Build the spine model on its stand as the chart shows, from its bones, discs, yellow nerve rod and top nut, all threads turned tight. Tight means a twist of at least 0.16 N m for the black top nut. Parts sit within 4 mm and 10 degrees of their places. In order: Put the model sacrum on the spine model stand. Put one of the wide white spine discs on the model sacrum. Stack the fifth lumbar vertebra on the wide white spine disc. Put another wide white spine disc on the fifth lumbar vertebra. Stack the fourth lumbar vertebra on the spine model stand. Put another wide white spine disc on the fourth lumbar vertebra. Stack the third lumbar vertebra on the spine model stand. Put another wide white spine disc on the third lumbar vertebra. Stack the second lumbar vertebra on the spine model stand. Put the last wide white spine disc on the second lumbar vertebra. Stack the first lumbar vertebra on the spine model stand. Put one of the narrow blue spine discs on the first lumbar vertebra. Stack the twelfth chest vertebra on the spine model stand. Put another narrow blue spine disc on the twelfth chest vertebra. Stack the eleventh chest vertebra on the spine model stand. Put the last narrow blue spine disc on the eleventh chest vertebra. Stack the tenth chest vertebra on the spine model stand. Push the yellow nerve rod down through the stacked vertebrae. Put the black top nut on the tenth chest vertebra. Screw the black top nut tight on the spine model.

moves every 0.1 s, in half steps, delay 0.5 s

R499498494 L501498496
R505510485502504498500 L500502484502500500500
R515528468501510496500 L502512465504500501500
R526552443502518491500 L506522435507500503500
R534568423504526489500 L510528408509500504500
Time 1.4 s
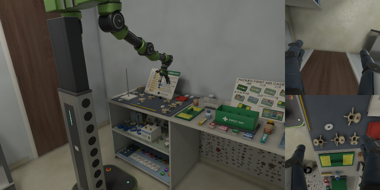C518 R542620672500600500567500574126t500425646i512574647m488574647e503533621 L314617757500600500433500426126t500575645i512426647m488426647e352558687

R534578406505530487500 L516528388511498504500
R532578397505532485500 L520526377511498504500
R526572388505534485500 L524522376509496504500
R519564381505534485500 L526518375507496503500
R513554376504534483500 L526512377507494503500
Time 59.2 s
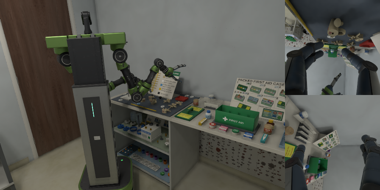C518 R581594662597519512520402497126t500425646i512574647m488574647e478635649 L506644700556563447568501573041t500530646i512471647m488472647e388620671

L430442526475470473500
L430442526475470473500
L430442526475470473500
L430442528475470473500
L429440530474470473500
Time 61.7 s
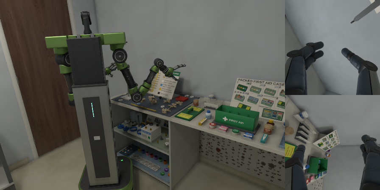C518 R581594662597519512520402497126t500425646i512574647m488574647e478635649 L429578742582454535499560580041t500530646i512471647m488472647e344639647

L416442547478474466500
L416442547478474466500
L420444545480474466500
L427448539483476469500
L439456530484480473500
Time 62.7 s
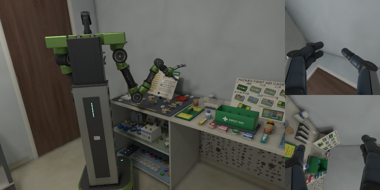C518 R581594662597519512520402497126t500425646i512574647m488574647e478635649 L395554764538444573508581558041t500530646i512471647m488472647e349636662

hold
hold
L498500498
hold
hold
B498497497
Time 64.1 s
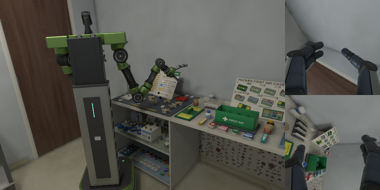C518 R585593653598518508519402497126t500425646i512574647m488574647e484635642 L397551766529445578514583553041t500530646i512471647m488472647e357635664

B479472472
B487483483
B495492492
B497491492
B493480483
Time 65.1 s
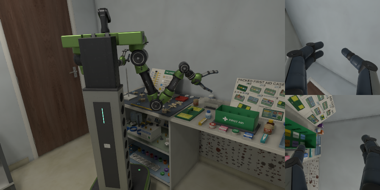C518 R620594583597519487518402492126t500425646i512574647m488574647e518635596 L461550734546444570525583550041t500530646i512471647m488472647e400635646

B482454462
B485463469
B489474478
B495486488
hold
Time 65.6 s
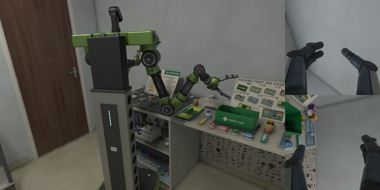C518 R640595541594519473517402490126t500425646i512574647m488574647e539635569 L504550713555445562532583546041t500530646i512471647m488472647e428635635

hold
hold
hold
hold
hold
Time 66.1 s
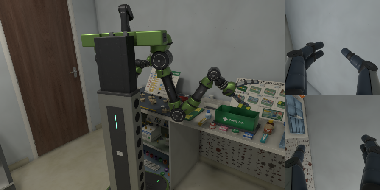C518 R649595509591519464516402488126t500425646i512574647m488574647e551635548 L531550694561445556536583542041t500530646i512471647m488472647e448635624

hold
hold
hold
hold
hold
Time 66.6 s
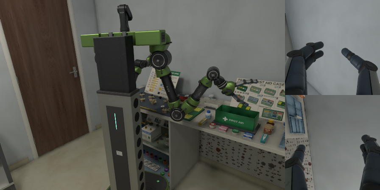C518 R648594510591519464516402488126t500425646i512574647m488574647e552635548 L530550695561445557537583542041t500530646i512471647m488472647e448635624

hold
L498500498t500499500i500501500m500501500
L496512499492496493500t500497499i500502499m500502499
L493526497485490489500t500493498i500505499m500505499
L493542497478484482500t500498500i500502500m500501500
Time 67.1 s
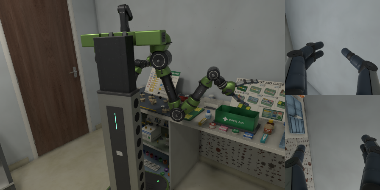C518 R648594510591519464516402488126t500425646i512574647m488574647e552635548 L530550695561445557537583542041t500530646i512471647m488472647e448635624

L493550495474482477500t500496500i500503500m500503500
L493556495472480474500t500503501i500499501m500499501
L492558493469480472500
L493560495469480472500i500498500
L490560494469480470500t500501500m500499500
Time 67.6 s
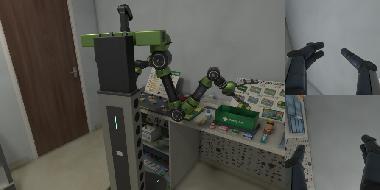C518 R648594510591519464516402488126t500425646i512574647m488574647e552635548 L530552695559445560538584540037t500527645i512473646m488473646e448635623

L490560494469478470500
L490560492469478470500
L492562492469478470500
L492564492471476470500
L492566492471476472500
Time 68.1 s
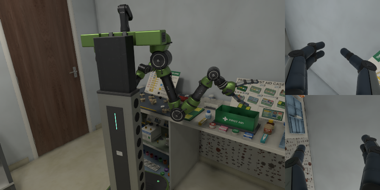C518 R648594510591519464516402488126t500425646i512574647m488574647e552635548 L529564695540451578548583528037t500528645i512474647m488474647e444637617

L492568490471476472500
L492568490471476470500
L493570489473474469500
L495570487473474469500
L493572487473472471500
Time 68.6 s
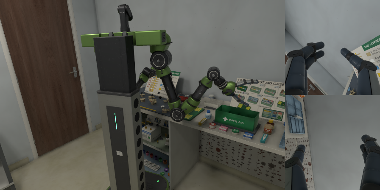C518 R648594510591519464516402488126t500425646i512574647m488574647e552635548 L527576694519463591560578519037t500528645i512473646m488473647e444637614

L495570487473474471500
L493570487473474471500
L493570487475474469500
L495570487475474469500
L495568487475472469500
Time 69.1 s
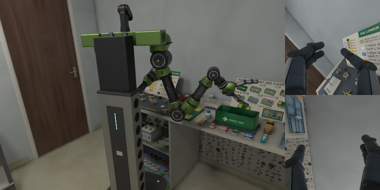C518 R648594510591519464516402488126t500425646i512574647m488574647e552635548 L526592692494482598573566516037t500528645i512473646m488473647e446637613

L495566485475472469500
L495566485475474469500
L495564485475474469500
L495564485475474469500
L497564484475474469500
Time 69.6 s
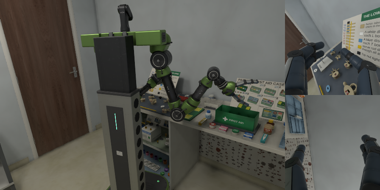C518 R648594510591519464516402488126t500425646i512574647m488574647e552635548 L524608690474505596583552520037t500528645i512473646m488473647e450636613

L497566484475472469500
L497566484475472469500
L495570487477472470500
L495574489477472470500
L491576496480476476500
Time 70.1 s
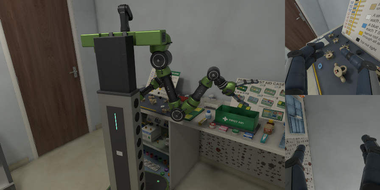C518 R648594510591519464516402488126t500425646i512574647m488574647e552635548 L523622687460529587588538528037t500528645i512473646m488473647e454635614

L486572501485482481500
L486550503491490488500
hold
L496508501
hold
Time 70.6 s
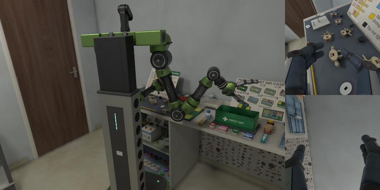C518 R648594510591519464516402488126t500425646i512574647m488574647e552635548 L523638683453553571588524541037t500528645i512473646m488473647e456634615

hold
hold
L492508508500496500500
L484520518500492500500
L477534528500490500500
